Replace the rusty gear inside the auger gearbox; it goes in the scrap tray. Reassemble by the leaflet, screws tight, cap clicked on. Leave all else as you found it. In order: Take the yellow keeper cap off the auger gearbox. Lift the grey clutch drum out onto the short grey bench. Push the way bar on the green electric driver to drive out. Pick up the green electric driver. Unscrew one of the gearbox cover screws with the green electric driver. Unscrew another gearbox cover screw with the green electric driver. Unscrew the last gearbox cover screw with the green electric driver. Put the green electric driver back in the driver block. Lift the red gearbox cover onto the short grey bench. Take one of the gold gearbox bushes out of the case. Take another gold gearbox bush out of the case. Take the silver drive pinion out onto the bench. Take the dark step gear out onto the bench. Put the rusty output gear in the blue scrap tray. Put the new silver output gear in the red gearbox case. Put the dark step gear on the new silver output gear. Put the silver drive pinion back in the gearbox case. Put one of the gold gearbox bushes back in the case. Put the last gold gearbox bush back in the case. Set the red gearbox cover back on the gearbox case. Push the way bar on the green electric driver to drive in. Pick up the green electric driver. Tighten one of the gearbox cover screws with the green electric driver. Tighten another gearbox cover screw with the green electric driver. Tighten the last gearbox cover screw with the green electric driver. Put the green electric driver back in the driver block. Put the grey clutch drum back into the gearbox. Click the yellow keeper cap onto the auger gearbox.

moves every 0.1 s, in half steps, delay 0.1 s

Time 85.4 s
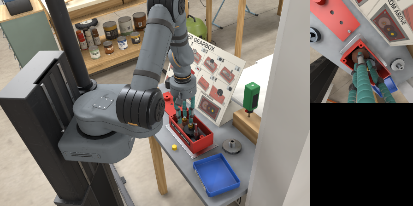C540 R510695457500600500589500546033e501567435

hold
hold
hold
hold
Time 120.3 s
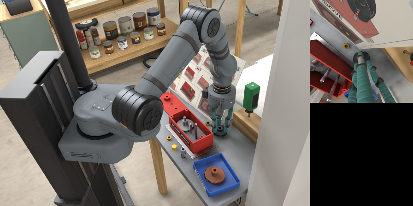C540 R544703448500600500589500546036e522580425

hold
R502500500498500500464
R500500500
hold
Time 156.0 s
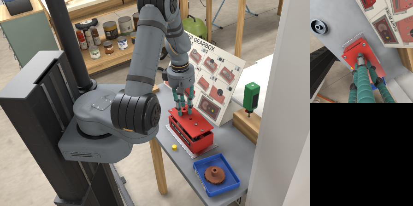C540 R509685457502600497581500559030e495563427

R498518500
R500514500
R500512500
R500510500
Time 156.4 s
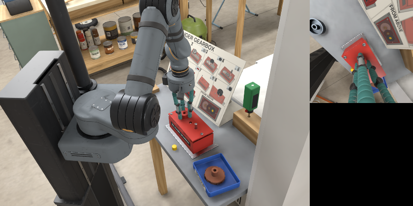C540 R509689457503600497581499559030e496566430

R500506500
hold
hold
R500500500500500500513
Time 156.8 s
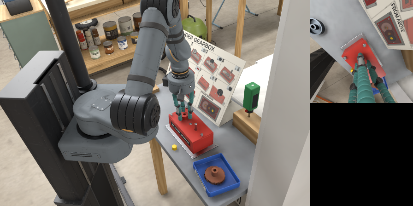C540 R509691457502600498581500559030e496567430

hold
hold
hold
hold
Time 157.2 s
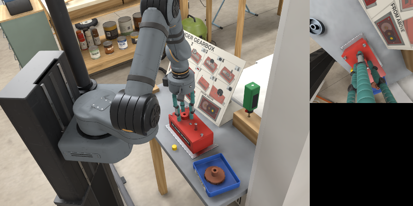C540 R509691457502600498581499559043e496567430

hold
R500472500500500500533
R502444500500502500500
R510432497500508500500
R520436497500518500500
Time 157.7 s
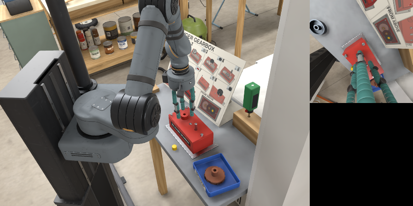C540 R509685457502600498581499558050e495563428

R542442498500528500500
R562448497498534500500
R574456494500538502500
R578462494500538502500
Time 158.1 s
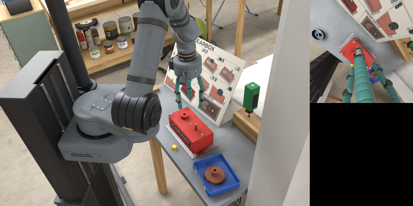C540 R517672457502600498590499543076e497557421

R580462494500538500500
R580464494500538498500
R580464494500538498500
R580464494500538498500
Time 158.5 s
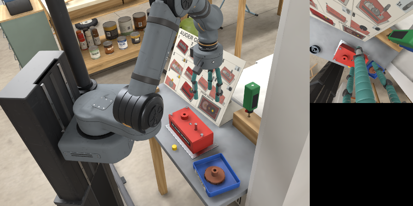C540 R534663455500600498599500515076e505557418

R580466494502538498500
R580466494502536498500e538516498
R580466494500536498500e538522500
R580468492500538498500e540516506
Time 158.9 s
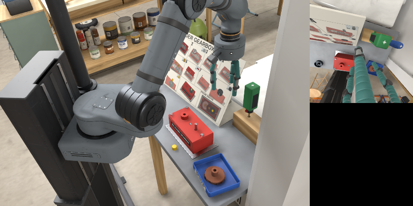C540 R552655454500600499599500487076e513559417

R578474494502538498500e542516508
R572480496502536498500
R556492495500534498500
R536504496500530498500
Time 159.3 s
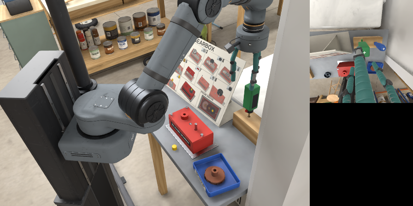C540 R568649453499600500591500459076e523563419

R518506499500518498500
R508504502
hold
hold
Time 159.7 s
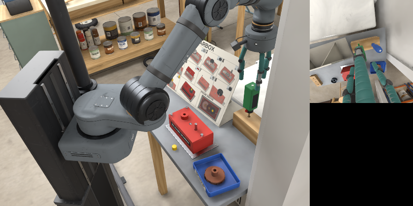C540 R574650452500600500584500446076e526565420

hold
R500530498
R498562498
R498582498
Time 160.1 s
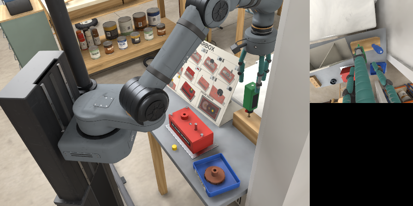C540 R574655452500600499584500446076e526566420

R500590500
R500594500
R500592500
R498578500
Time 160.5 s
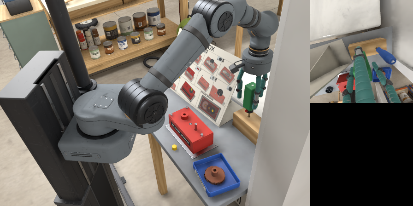C540 R574672452500600499584500446076e530574422

R498558500
R500532500
hold
hold
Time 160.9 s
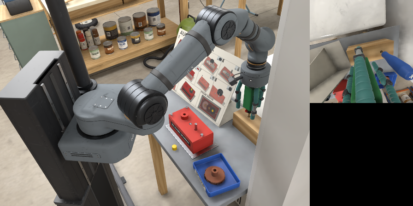C540 R573685452500600499584500446077e533581423

R500498500
R500500500500498500477
R500500500
R498500500
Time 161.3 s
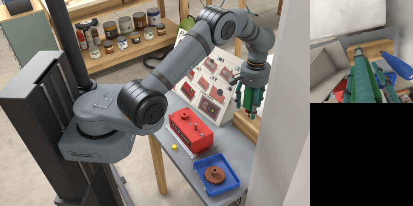C540 R573685452500600500585500447072e532581423

hold
R496500498
hold
hold
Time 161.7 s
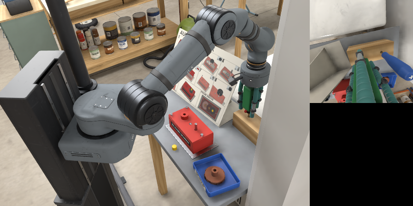C540 R573685452500600500585500447054e532580423

hold
hold
hold
hold
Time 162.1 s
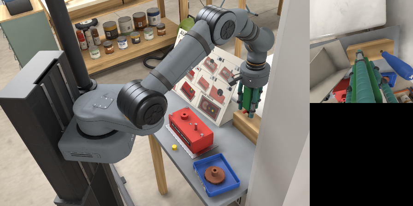C540 R573685452500600500585500447053e532580423

R500500498500516500500
R500500498500530500500
R502500496500534500500e498506492
R502500496500532500500
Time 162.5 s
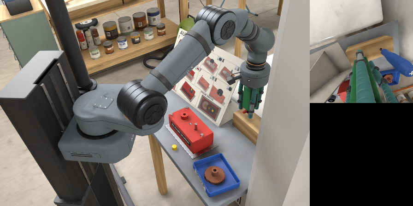C540 R573685452500600500576500436053e532580423

R500500498500520500500
hold
hold
R500500500
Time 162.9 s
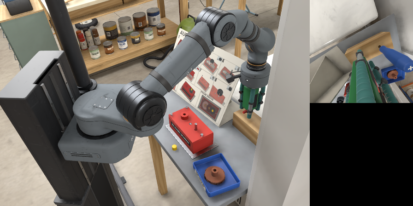C540 R573685451500600500568500427054e532581422

hold
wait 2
R500500498
hold
hold
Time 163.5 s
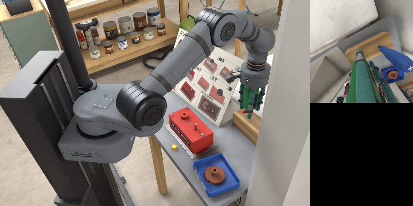C540 R573685451500600500568500427053e532581422

hold
R500498500500500500460
R500496500500500500460
R500498500500500500460
R500498500500500500490
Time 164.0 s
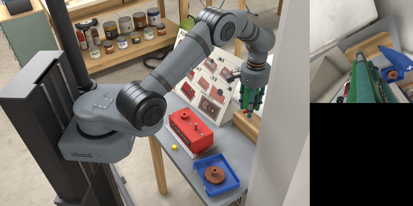C540 R573684451500600500568500427047e532581422

R500498500500500500490
R500498500500500500490
hold
hold
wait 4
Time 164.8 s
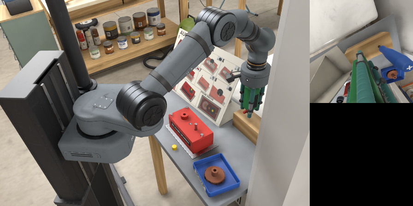C540 R573684451500600500568500427047e532581422

hold
R500474500
R500450500
R500430500
R500422500
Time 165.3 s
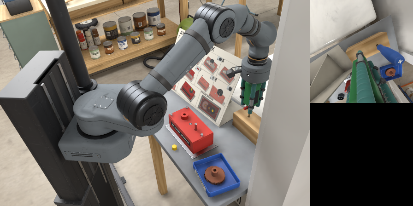C540 R573678451500600500568500427047e531578421

R500426500
R500442500
R498466502500500500500
R500484500
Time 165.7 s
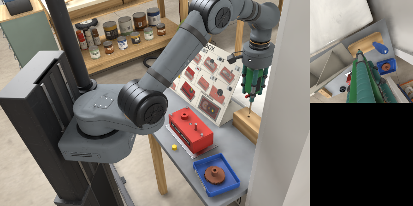C540 R573664451500600500568500427047e528570420

R500494500
R502496500
hold
hold
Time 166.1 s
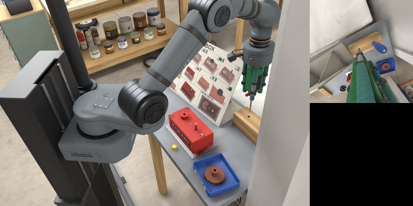C540 R573663451500600500568500427047e528569419

hold
hold
R498498500
R498500500
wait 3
R475494489
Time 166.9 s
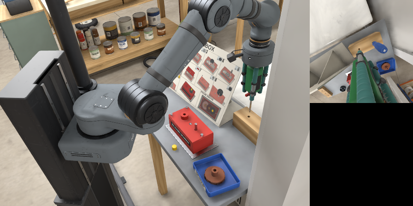C540 R573663451500600500568500427047e528570419

R449490479
R426484466
R412482461500500502500
R406484459498500504500
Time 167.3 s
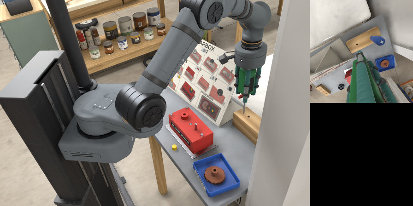C540 R564662447501600500568499427047e520564414

R406486461
R406486461
R406484459
R406488459
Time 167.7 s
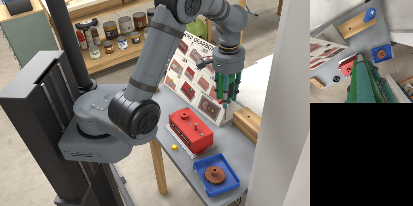C540 R544659438500600500568499427047e506554405

R412496461498500504500
R436506471
R461514484
R480512493
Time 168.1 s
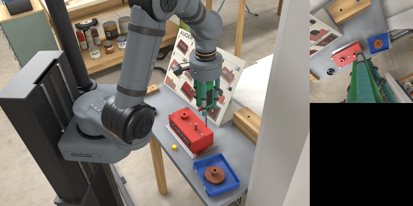C540 R526658430500600499568499427047e494548397

R490506497500500504500
hold
hold
hold
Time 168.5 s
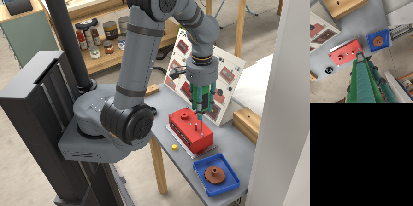C540 R523660429498600499568501427047e494548397

hold
R500498500
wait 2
R502508500e502508502
R502518500e506512506
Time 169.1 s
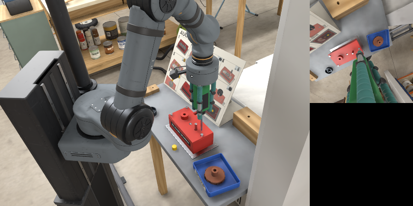C540 R523660429498600499568501427047e494548397

R502520502e506514508
R500516500
R500514500
R500512500
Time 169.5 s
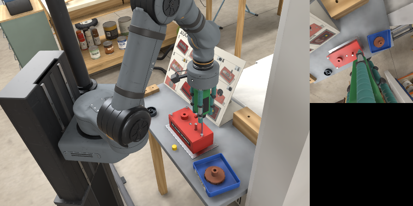C540 R523665429498600499568501427047e495551399

R500508500
R500508500
hold
hold
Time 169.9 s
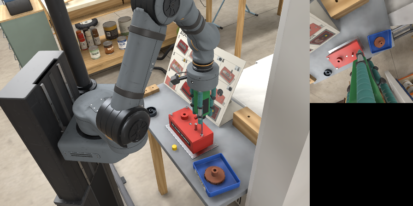C540 R523666429498600499568501427047e496552399

hold
hold
hold
R500510500
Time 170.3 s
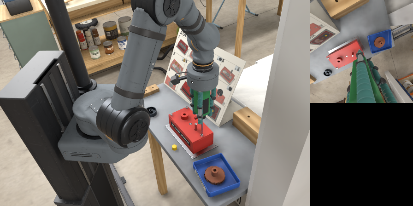C540 R523666429498600499568501427047e496552399

hold
hold
R502510500
hold
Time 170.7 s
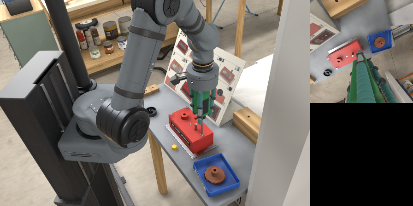C540 R523666429498600499568501427047e496552399

hold
R500510500
hold
hold
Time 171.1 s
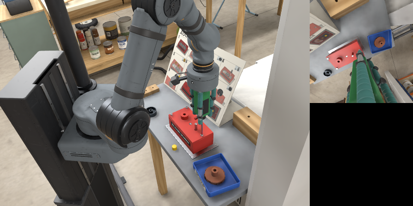C540 R523666429498600499568501427047e496552399

hold
R500510500
hold
hold
